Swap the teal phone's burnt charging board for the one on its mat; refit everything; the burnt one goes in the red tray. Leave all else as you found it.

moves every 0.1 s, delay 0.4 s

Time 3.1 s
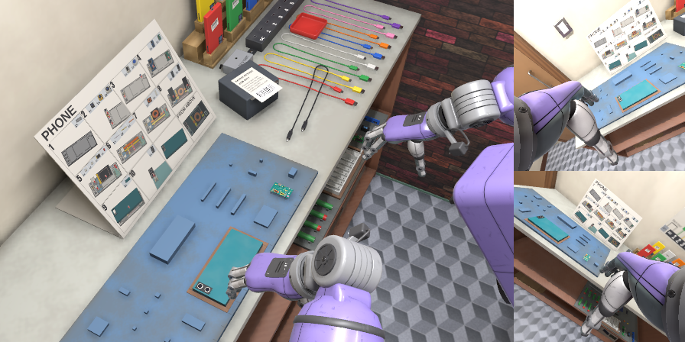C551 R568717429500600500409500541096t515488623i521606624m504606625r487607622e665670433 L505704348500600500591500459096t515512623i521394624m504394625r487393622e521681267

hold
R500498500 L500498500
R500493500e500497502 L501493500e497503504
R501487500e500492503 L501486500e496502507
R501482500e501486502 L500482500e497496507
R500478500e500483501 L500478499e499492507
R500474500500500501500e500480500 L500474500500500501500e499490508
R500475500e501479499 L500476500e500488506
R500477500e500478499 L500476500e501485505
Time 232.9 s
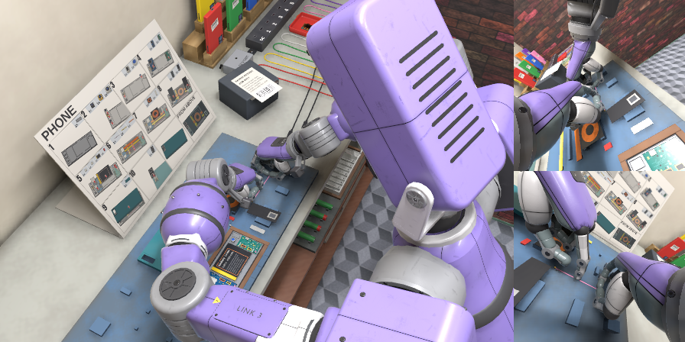C551 R506759454497600502417497556000t518540606i521552607m506544569r490540561e593685465 L489755430499600497454497411000t533422594i529392622m505460564r490462559e472691339

R500497501i499493496m500501498r500501499 L490498496
R500496500
R500494500
R500492500t502508496m500500499r500501499
R500492500
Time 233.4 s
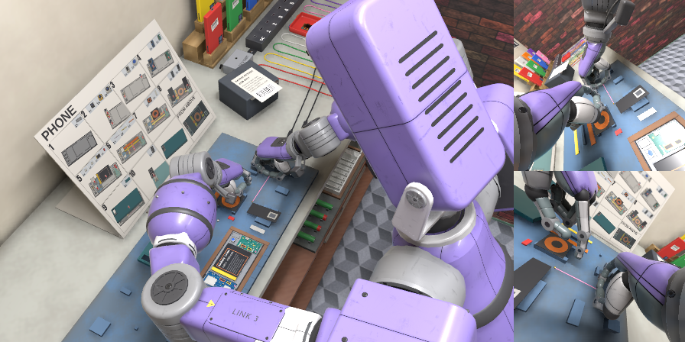C551 R506759454498600502417497556000t518540606i521552608m506544564r490541557e594685465 L482748428498600497453497412000t533422594i529390621m505460564r490462559e470688336

R500494500
R500497500 L500500500
hold
hold
R497495490 L497500486
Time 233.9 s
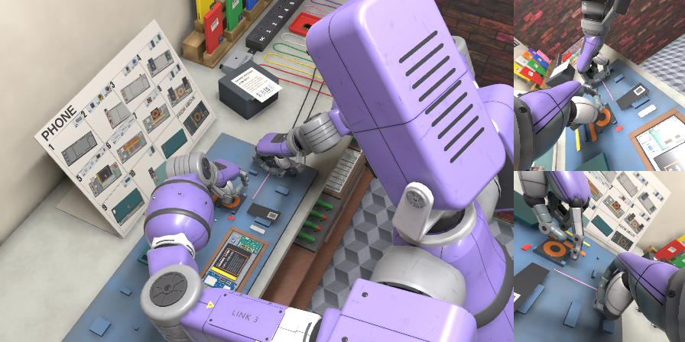C551 R506755454498600502417497556000t517540606i519553608m506545563r490543556e594683466 L481748428498600497454497411000t533422594i529390621m505460564r490462559e470688336

R494491478499499500500 L494500471e488497472
R496493465499499501500 L491500458
R500497457498500501500 L489500451
R504499453498500500500e482515497 L489500447
R505500452499499500500e479517495 L489500447
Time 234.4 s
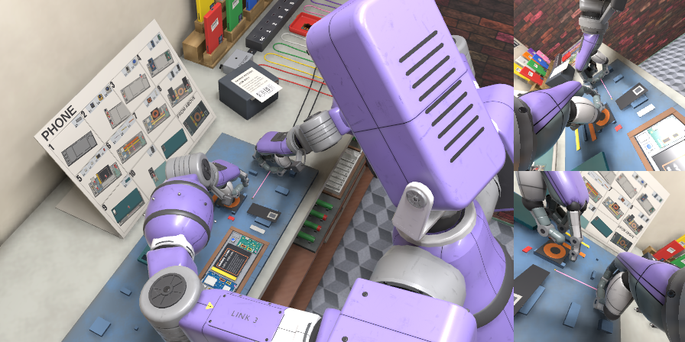C551 R506754453498600502417497556000t517540606i519553608m506545563r490543556e594683466 L481748427498600497453497412000t533422594i529390621m505460564r490462559e469688334

R502500454499499500500e477520493 L489501448
R499501454498499500500e472524490 L489500447
R491501455498500500500e465526486 L489500447
R484501457498500500500e461526482 L489501447
R483505464498499500500e466522482 L490501454
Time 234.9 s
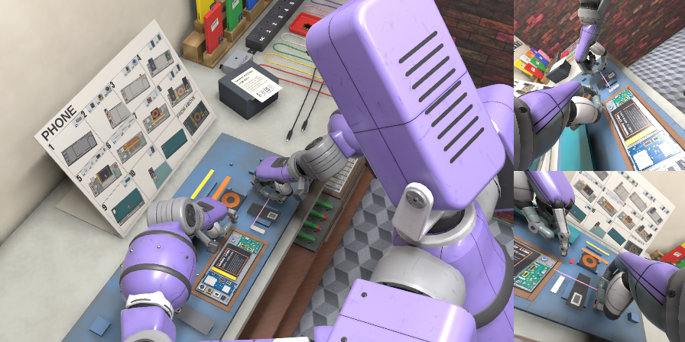C551 R505751429496600499416497555000t517540606i519553608m506545563r490543556e585691464 L475748399498600498454497411000t533422594i529390621m505460564r490462559e463687307

R486509472e474518483 L492503463
R490509481e484513487 L494502474
R495507489e492507492 L497502484
R498505495499500501500e497504497 L499502492
hold
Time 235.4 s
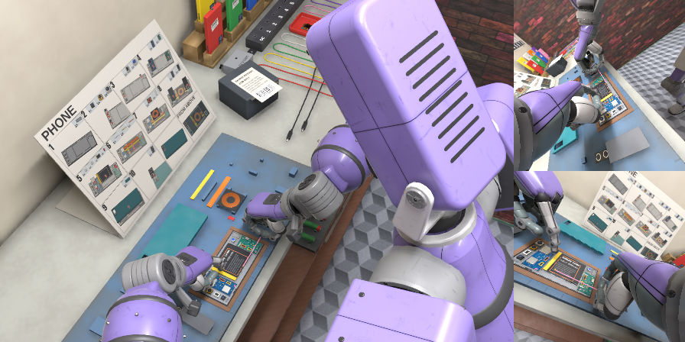C551 R500753405496600495416499554000t517540606i519553608m506545563r490543556e567704456 L469748371498600498454497411000t533422594i529390621m505460564r490462559e466684281

hold
hold
hold
R500501500501500500500 L509500509
R500502501502501499500 L519501518
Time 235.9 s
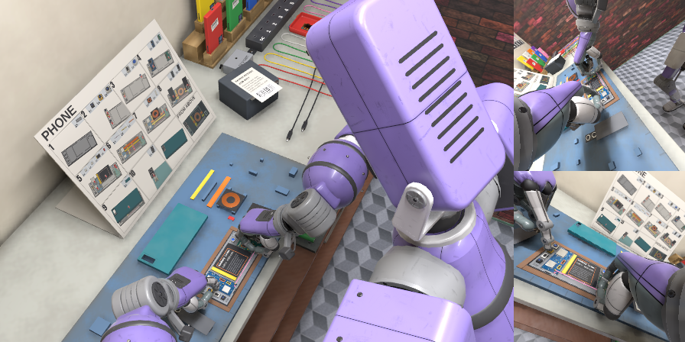C551 R497756399495600494416499554000t517540606i519553608m506545563r490543556e562708452 L467749362498600497454497411000t533422594i529390621m505460564r490462559e469683274

R500503501 L526503525e493504520
R500503500 L530505528e493505524
L523505521
R500501500 L514505512
L505505505
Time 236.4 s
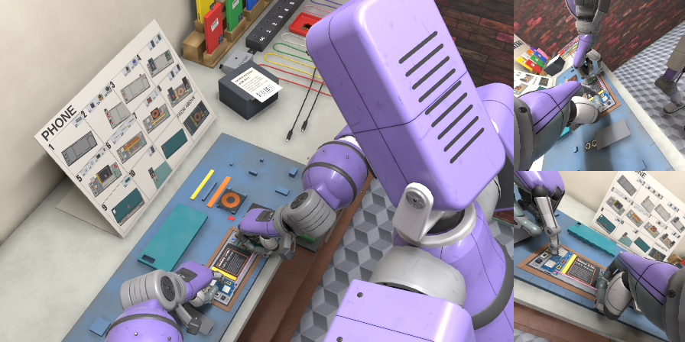C551 R497756400495600496416498555000t517540606i519553608m506545563r490543556e562708452 L471749367498600497454497412000t533422594i529390621m505460564r490462559e468684277

R500501500 L501506501
L500506500
L500504500
Rt503507496 L500502500
hold
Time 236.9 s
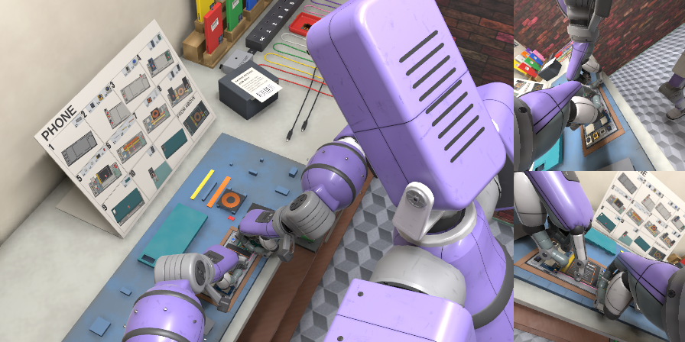C551 R497757400496600496416499555000t517540606i519553608m506545563r490543556e562708452 L481752376498600497454496411000t533422594i529390621m505460564r490462559e466687285

hold
Rt502504498i501496498 L500502499
Rt499500500i500500501 Li500501501
Rt500499500i500501500 L500502500
Rt499498500i499502500
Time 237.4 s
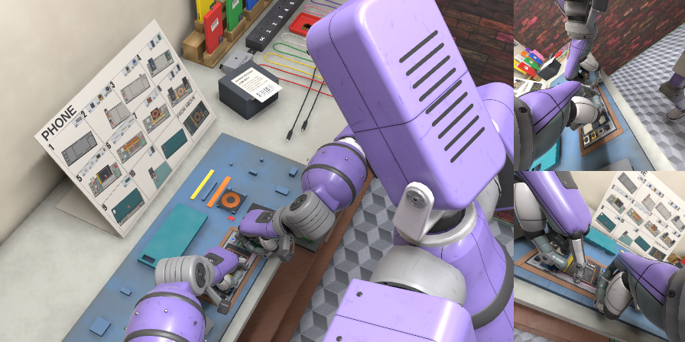C551 R497757400496600496416499555000t517540606i519553608m506545563r490543556e562709452 L481753376498600497454497411000t533422594i529390621m505460564r490462559e466688285

Rt500494500i499507499m500499504r500499504
Ri499507499m500499506r500499505
R500499500i499506500m500499508r500499506
R500497500r500499506
R500494500i500501500m500501504r500499505
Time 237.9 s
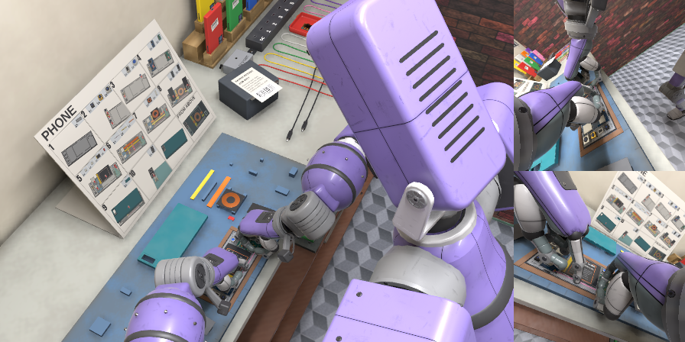C551 R497757400496600496416499555000t517539606i519553608m506545563r490543556e562709452 L481754376499600498454497411000t533422594i529389621m505460564r490462559e466688285

R499490501m500500502r500499504
R495487510m500500502
R490486522m500500502 Li500502500
R484490534501499499500
R480496542
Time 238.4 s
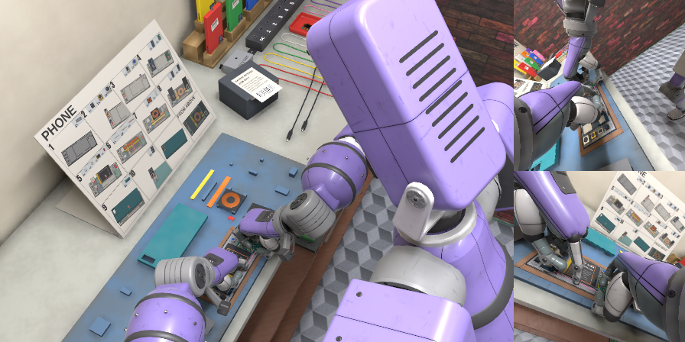C551 R497756400496600496416499555004t517534606i518561608m507544571r490541564e562708452 L481754376499600498454497411000t533422594i529390621m505460564r490462559e466688285

R478498546501500499500e510479514 Li500502501
R478499547501500499500m500500501e508480512
R479500547501499499500e507484509
R479500547e505488507
R478499548501499500500e501490505
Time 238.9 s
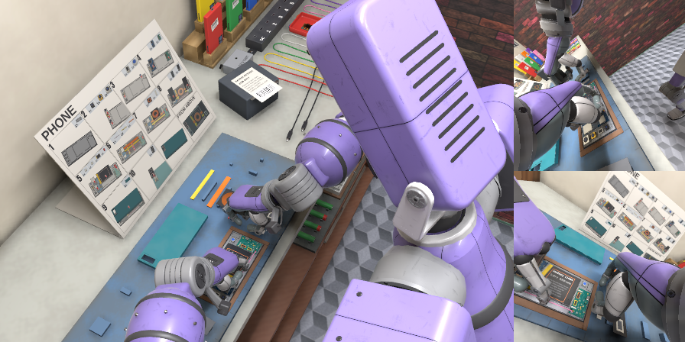C551 R490750413497600497416499554004t517533606i518561608m507544574r490541566e565701457 L481754376499600498454497411000t533422594i529390621m505460564r490462559e466688285

R479500546e498491503
R481503540501500499500
R485506533
R490508522501499500500 Li499502501
R494506514
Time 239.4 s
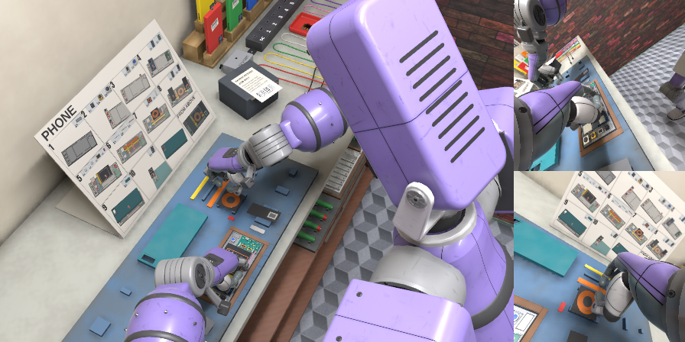C551 R479750439499600498415500553004t517533606i518561608m507544574r490541566e567693462 L481754376499600498454497411000t533422594i529390621m505460564r490462559e466688285

R497503506
hold
hold
hold
hold
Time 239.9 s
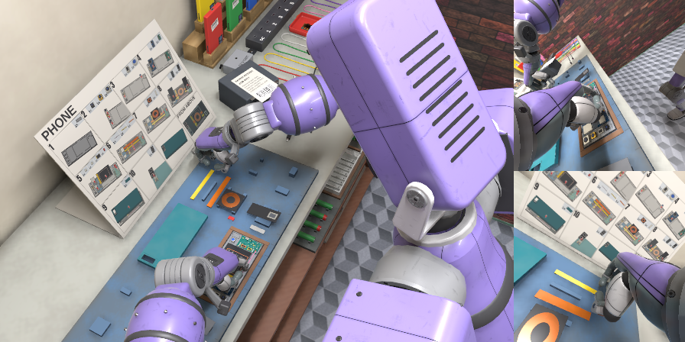C551 R472753455500600500414500552004t517533606i518561608m507544574r490541566e565691462 L481754376499600498454497411000t533422594i529390621m505460564r490462559e466688285

R499506500t501499500i500501500 L499503499i500503501
R498511500 L499505499
R498511499t500499500 L500506499
R499509499 L500506499i499503501
R500508501 L500507499
R500506501 L500507499i499504501
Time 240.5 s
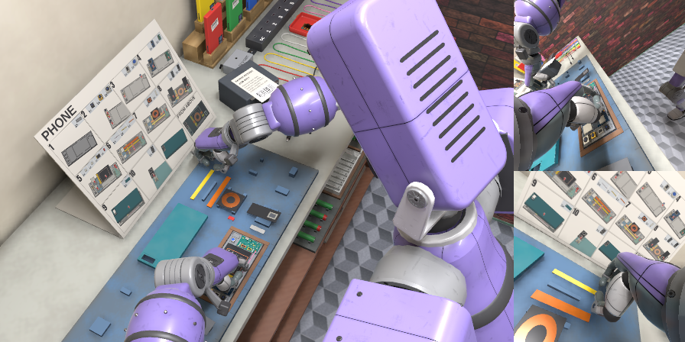C551 R471754456500600500415500552004t517533606i518561608m507544574r490541566e565692462 L481754376499600498453498412000t533422594i529390621m505460564r490462559e466688285

R500504500 L500508499
hold
Li499505502
hold
hold
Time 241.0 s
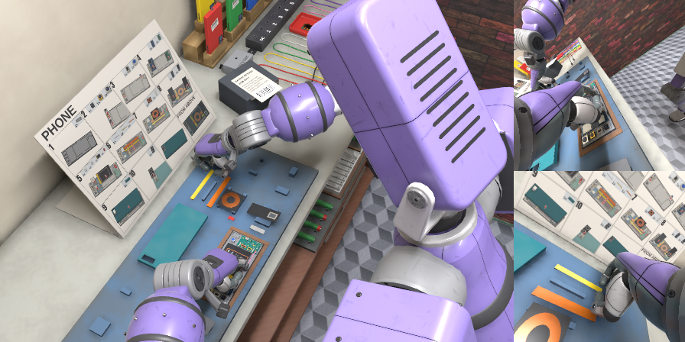C551 R471759455500600500415500552005t517532606i518562608m507544574r490541566e564694460 L481754376500600500454500411000t533422594i529389621m505460564r490462559e467688285

L499508499
Li500506503
Ri499499501
L500508500
hold
R500502501
Rt500503500i500497500
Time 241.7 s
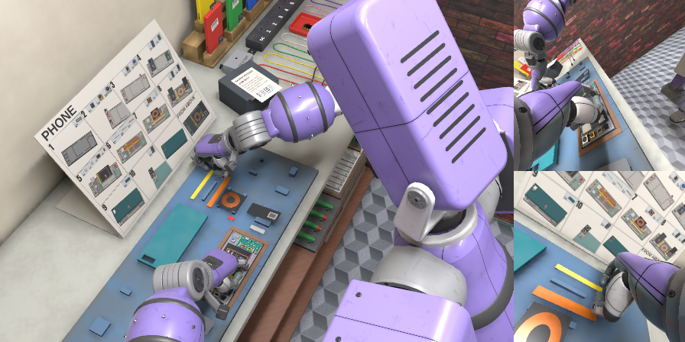C551 R471759455500600500415500552006t517532606i518562607m507544574r490541566e564694460 L481755376500600501453501411000t533422594i529389621m505460564r490462559e467689284

Rt500505500i500495500 L500506499
Ri501495500 L500504499
Ri500495500 L500500499i499505502
Ri500495500 L500497499
Rt500501500i500495500 L499494500497500502500i499504501
Rt500497499i500499499 L498491499i500504501
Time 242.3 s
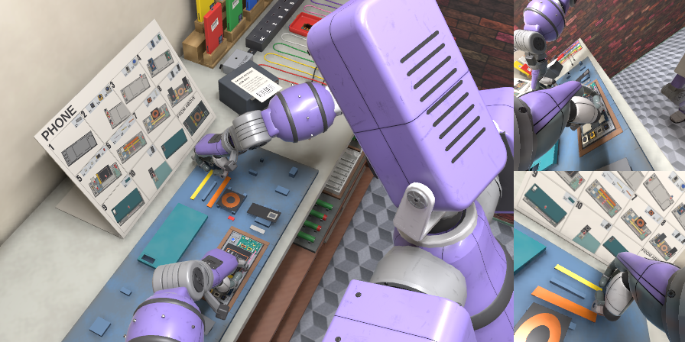C551 R471759455500600500415500552001t517535606i518560608m507544574r490541566e564694460 L481754376500600500454500411000t533422594i529390621m505460564r490462559e467689284

R501501499t501500498i501497498m500500498r500500499 L490488494i500500499
R501500499t501502498m500500497r500500497 L479488487i501496499
R500497500i501496499m500500497 L467493479i501495498
R500495500t500504499m500500497r500500497 L461498475
R500493500i500496498m500500497r500500497 L471502480
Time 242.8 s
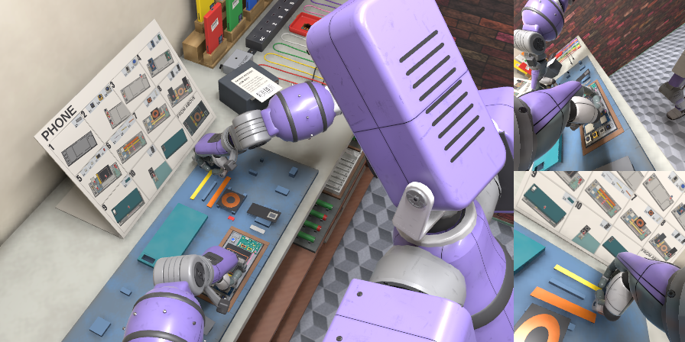C551 R470759456500600500415500552000t517536606i518557608m507544574r490541566e564694460 L481752375499600497454497411000t533422594i528395623m505460564r490462559e466687285

R499491501t500505498m500500497 L484503489e501496495
R500491501i500495497m500500497r500500497 L493502496
R500493500m500500497r500500497
R500496500m500500497
Rm500500497r500501497
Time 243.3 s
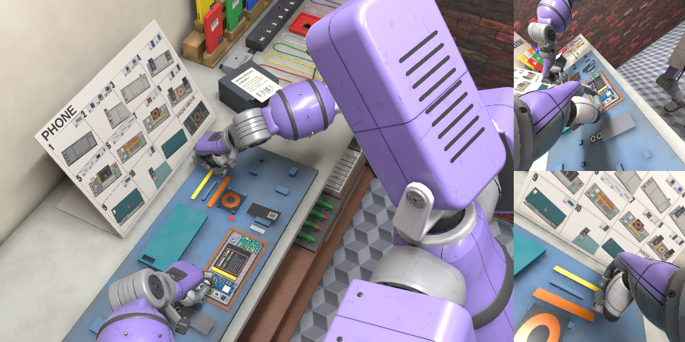C551 R471757455500600500415500552000t518536606i519555608m507544570r490541562e564693461 L466749365498600497454497411000t533422594i529390621m505460564r490462559e468684277

hold
Rm500501497
Rr499501499
hold
R501499498 L502500501
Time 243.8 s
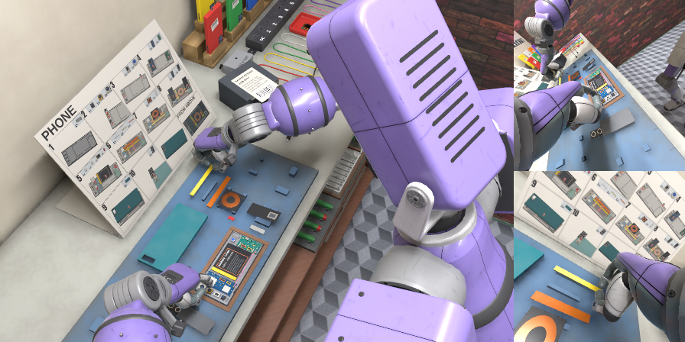C551 R471754456500600500415500552000t518536606i519555608m507544565r490541557e565692461 L464749364498600497454496411000t533422594i529390621m505460564r490462559e468683277

R506494491 L509500507
R515490483 L517500514
R527493476e517495506 L525500519
R536497471499500500500e522496506 L530500524
R540499470e524498505 L528502523
R541500470499500499500 L523503519
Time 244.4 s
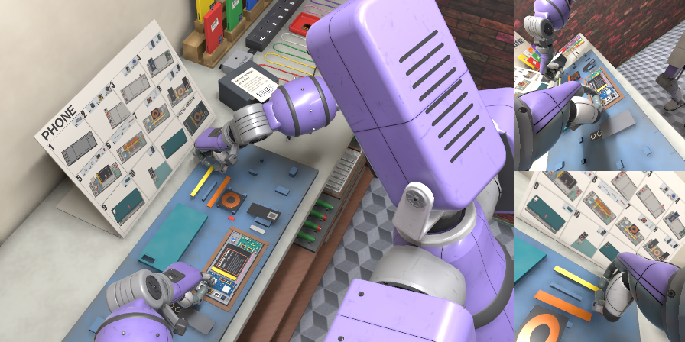C551 R472753454500600500415500552000t518536606i519555608m507545563r489542556e565692462 L466749366498600497454496411000t533422594i529390621m505460564r490462559e467683277

R542501468 L517504513
R539501469499500499500 L510503507
R528501470 L505501503
R515501473498501499500 L501500501
R505503479
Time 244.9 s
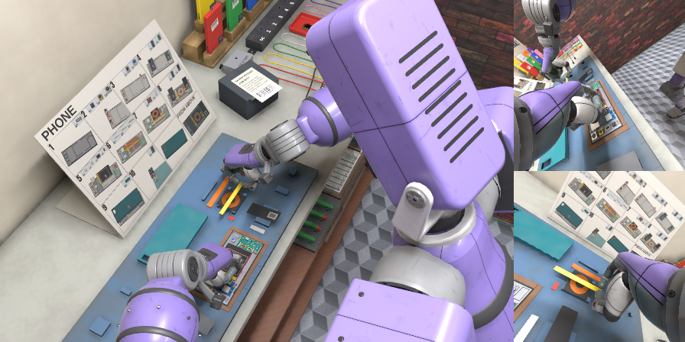C551 R491750438499600499415500552000t517536606i519555608m507545563r489542556e577691464 L480750377498600496454496411000t533422594i529390621m505460564r490462559e465686286

R498504487
R497503493e492502498
R499502498
hold
L501501500
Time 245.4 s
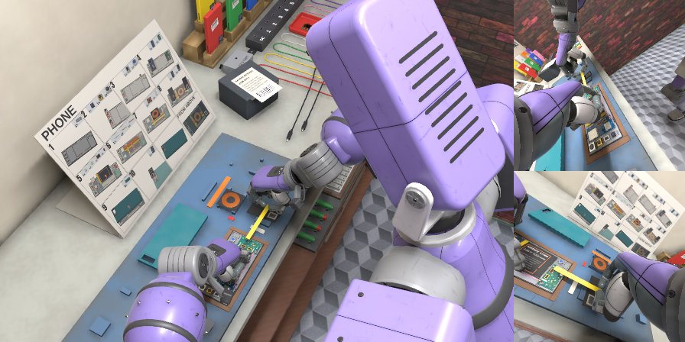C551 R504751423500600497415502553000t517536606i519555608m507545563r489542556e581694463 L482751379498600497454496411000t533422594i529390621m505460564r490462559e465687288

hold
hold
hold
R506497512 L498502495
R508495525 L496505490
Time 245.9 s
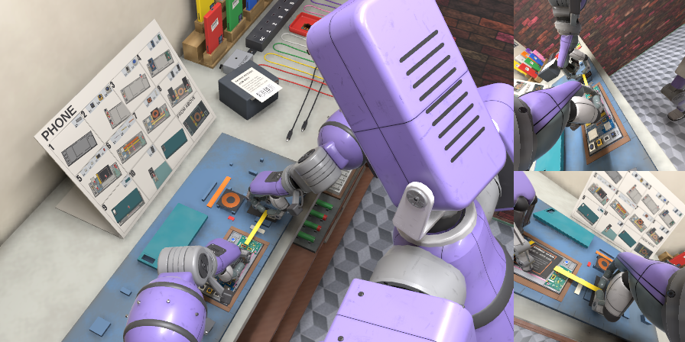C551 R503752422500600497415502553000t517536606i519555608m507545563r489542556e579695462 L482751379498600497454496411000t533422594i529390621m505460564r490462559e465687288

R491497531 L497506493
R470499533 L499505498
R458500534e480497501 L499505500
R455500532e474498500 L499504500
R455500531
R457501530
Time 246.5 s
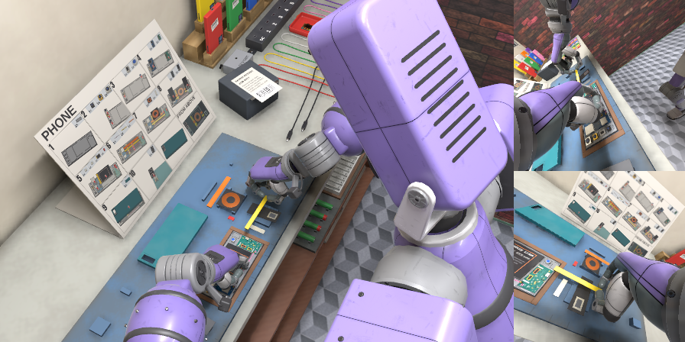C551 R501751432501600497415502553000t517536606i519555608m507545563r489542556e584690464 L481753376498600497454496411000t533422594i529390621m505460564r490462559e466687286

R464507526 L501501501i499501501
R472512522 L502501503
R483514515 L503501504
R493512507 L503501504e498498505
R499510503 L503501504
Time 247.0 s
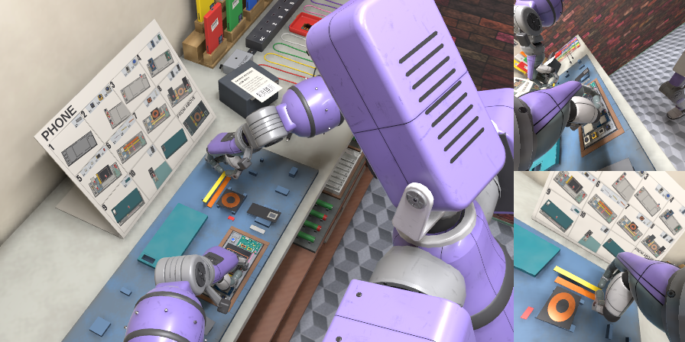C551 R477751450501600496415503553000t517536606i519555608m507545563r489542556e570690463 L481754376498600497454497411000t533422594i529390621m505460564r490462559e466688286

R500508501 L502501504
R500505500 L501501503
R500504500
Li500500499
R500501500
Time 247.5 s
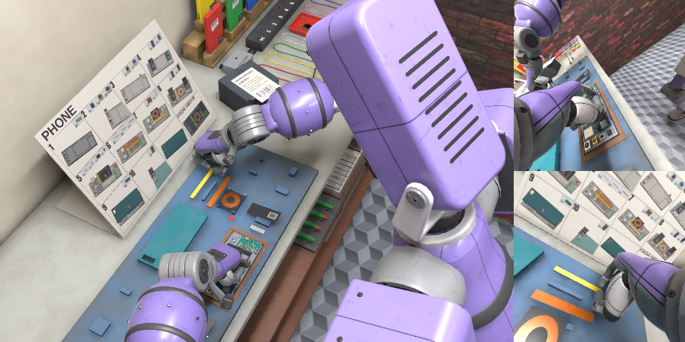C551 R471757456501600497415502553000t517536606i519555608m507545563r489542556e564693461 L483754378499600497454497411000t533422594i528390622m505460564r490462559e465688288

hold
hold
Rt501504498i501497498r500501500 L501501500
Rt500501499i500499499r500501500 Li501500501
Rt500499500i500501500r500499500
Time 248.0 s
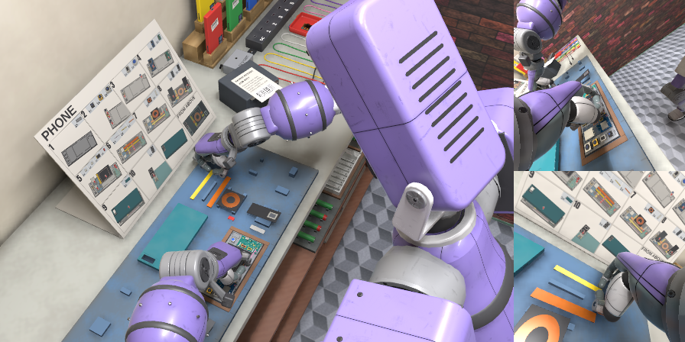C551 R471759456500600497415502553000t517536606i519555608m507545563r489542556e564694461 L483754379499600497454497411000t533422594i528390621m505460564r490462559e465688289

Rt500498500r500499500 Li501502501
Rt500497500i500503500 Li500502501
Rt500494501i499507500m500499504r500499503
Rt500492501i499510500m500498507r501499505 L499501500
Rt500494501m500499508r501498506
Rt500497500i499505500m499500506r500499506
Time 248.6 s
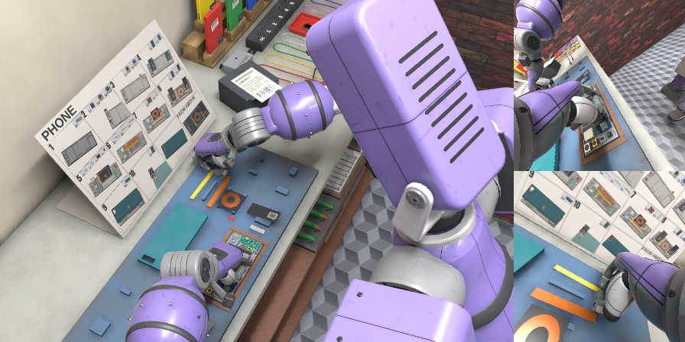C551 R471759456500600497415502553001t517535606i519556608m507545563r489542556e564694461 L483754379499600497454497411000t533422594i529389621m505460564r490462559e465688288

Rm499500505r500499505 Li499502500
hold
Rm500500502r500500502
Li499502501
hold
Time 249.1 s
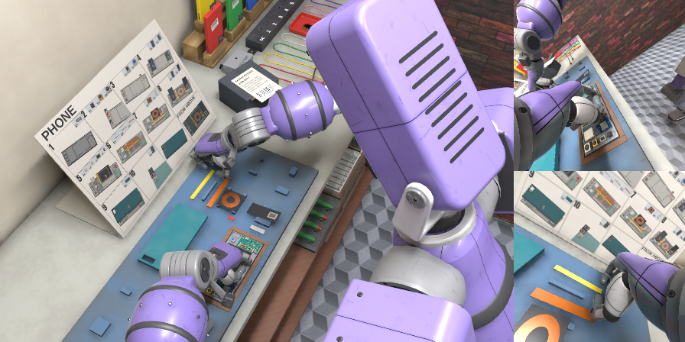C551 R471759456500600497415502553013t517527607i517567608m506544571r490540563e564694461 L483754379499600497454497411000t533422594i530389621m505460564r490462559e465688289

R500500500 Li499503501
R500499500
R500497500
R500494500
R501491498 Li499503502
R504486491e502491504
R509483482
R515487469501500500500
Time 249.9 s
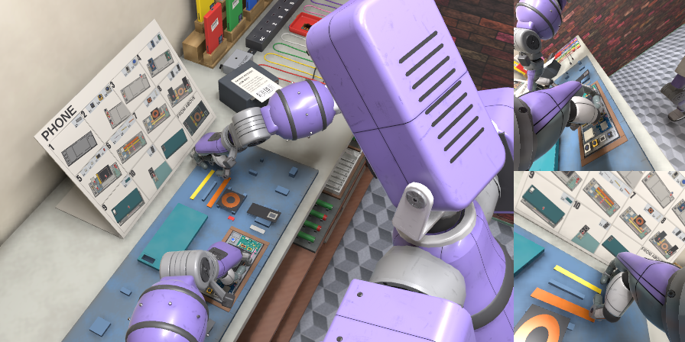C551 R471758456500600497415502553013t518527607i517567608m506543574r490540566e564694461 L483754379499600497454497411000t533422594i529390621m505460564r490462559e465688289

R520494460 Li499502500
R522498455501500501500 Li499501500
R523500455 Li499502500
R523500454501501500500e496510495
R523500454501501500500e492511493
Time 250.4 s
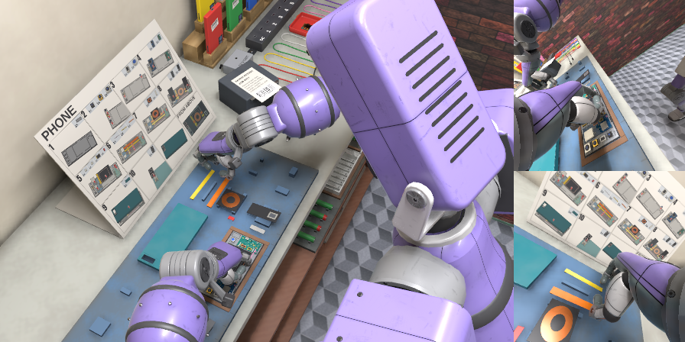C551 R475751447500600498415501553013t518527607i517567608m506543574r490540566e566691462 L483754379499600497454497411000t533422594i529390622m505460564r490462559e465688289

R523501453e490515490 Li499502501
R522501455501500500500e487518487
R519504461e487518486
R516507468501500500500e489517486
R511508478
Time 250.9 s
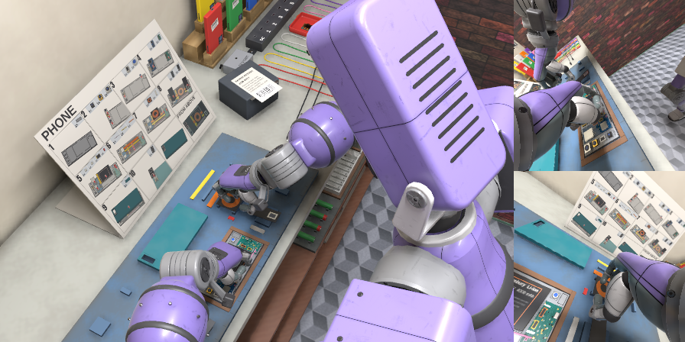C551 R488750423498600500416498554013t518527607i517567608m506543574r490540566e566697460 L483754379499600497454497411000t533422594i529390621m505460564r490462559e465688289

R507507487
R503504494
R500501498500500500500
hold
hold
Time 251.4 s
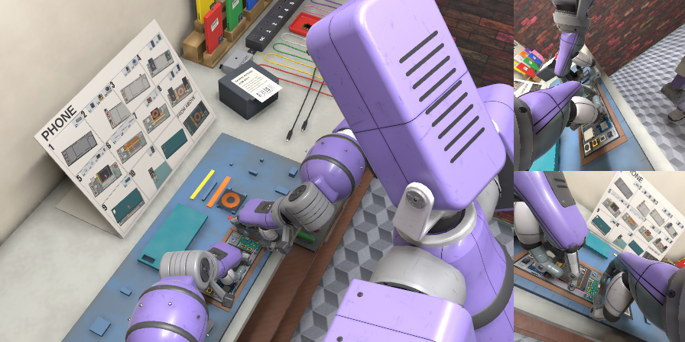C551 R497753403497600502416497554013t518527607i517567608m506543574r490540566e561706453 L483754379499600497454497411000t533422594i528390621m505460564r490462559e465688289

hold
R500501501t500505500i501495500 Li500502501
R500503501
R499503500i501495500
R499503500t500502500i500495500 L500501500
R500503500i500496500
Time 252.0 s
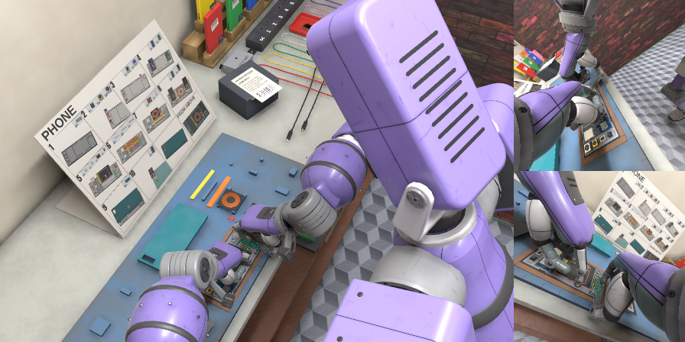C551 R498754402497600502416497554013t518527607i517567608m506543574r490540566e560707452 L483754379499600497454497411000t533422594i528390621m505460564r490462559e465688289

R501504500t500501500
R500505500t500503500
R500505500t500500499i500498499 Li500502501
R500503500t501503498i501496498m500500498r500501498
R500503500t500499500i500499500m500500501r500500501
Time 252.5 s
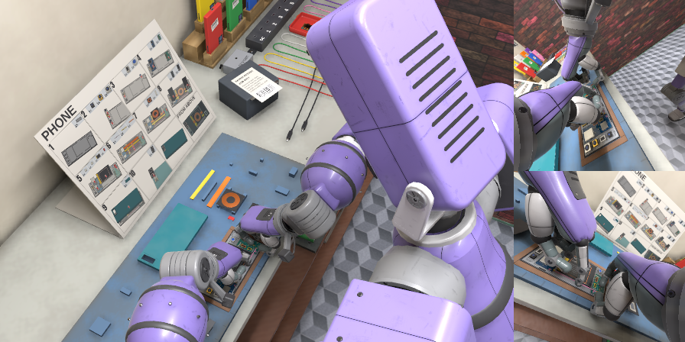C551 R498755402497600502416497554004t518532607i518560608m506543574r490540566e561708452 L483754379499600497454497411000t533422594i529390622m505460564r490462559e465688289

Rt500502499i500498499m500501500r500500499
R499502500t499500501i499502501m500500502r500500501 Li500501500
hold
Rt500500501r500500501
Ri500501501
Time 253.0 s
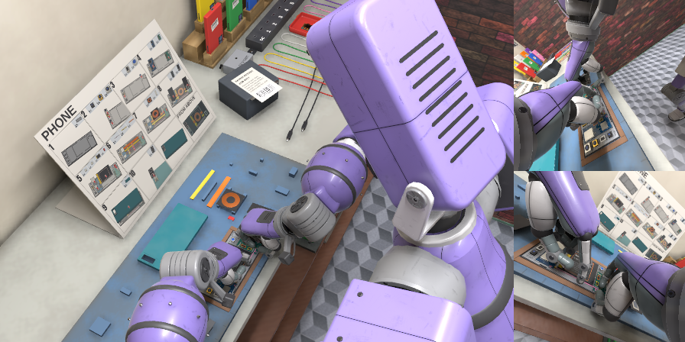C551 R498758402498600502416497554001t518534606i519557607m506543573r490540565e561709451 L483754379499600497454497411000t533422594i529390622m505460564r490462559e465688288

Ri500501501
Rt500503500i500498501
R500500501t500505500i500496501
Rt500500499i500495501
R500501501t500499500i501495500
Rt500500499i500499499
Rt501505498i501497498m500500498r500500498
Rt501508496i501495496m500500497r500500497
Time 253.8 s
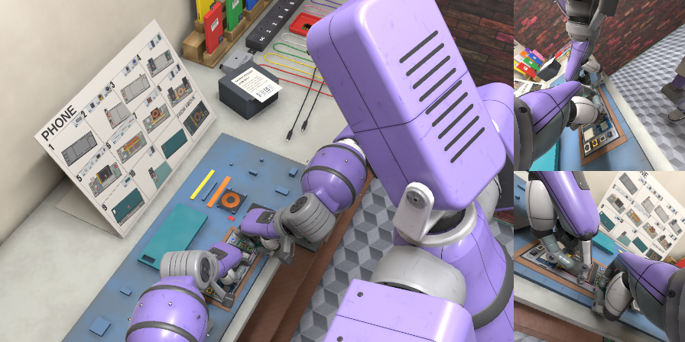C551 R498758402497600502416497554000t517536607i518557608m506543574r490540566e561709451 L483754379499600497454497411000t533422594i529390621m505460564r490462559e465688289

Ri501494496 L500499500
Rt500506497i501494497m500500497r500500497 L500497500
Rm500500497r500500497 L499493500
Rm500500497 L499490500
R500500500i501493496m500500497r500500497 L494488498i500499500
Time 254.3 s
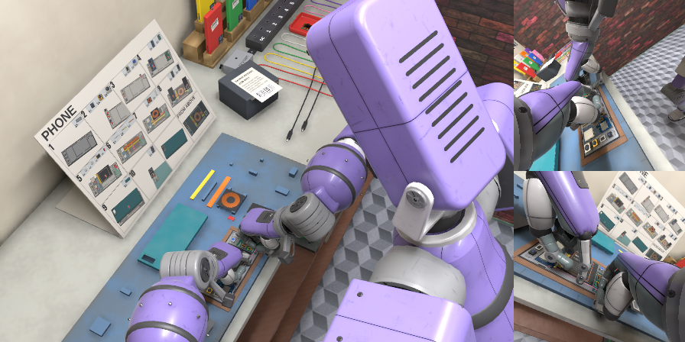C551 R498758402497600502416497554000t518539605i519553607m506543573r490540565e561709451 L483754379499600497454497411000t533422594i529390621m505460564r490462559e465688289

R500499500m500500497 L488487496
R500498500m500500497r500501497 L484490496
R500497500 L485494496
R500497500i501494497m500500497r500501498 L492497497
R500496500t500503499i500496498r500501498 L497499499
